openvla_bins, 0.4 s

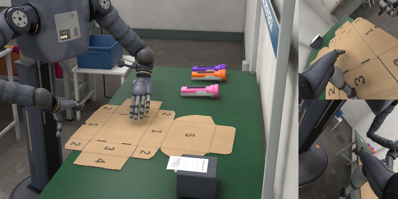R -320 98 1709, 24 82 52, 26 -57 78, 96, tips 15 -36 106, 21 130 107, 4 131 108, -13 131 104, -31 124 85. L -46 45 1760, 1 93 37, 17 -36 92, 96, tips 15 36 106, 25 -130 111, 4 -146 108, -15 -132 110, -36 -120 88. Base. Camera 1478, -1 -93 -37

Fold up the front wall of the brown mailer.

128 128 128 128 128 128 255 128 128 128 128 128 128 128 128 128 128 128 128 128 128 128 125 141 133 128 128 128 255 128 128 128 128 127 127 128 128 128 128 128 128 128 128 128 128 128 128
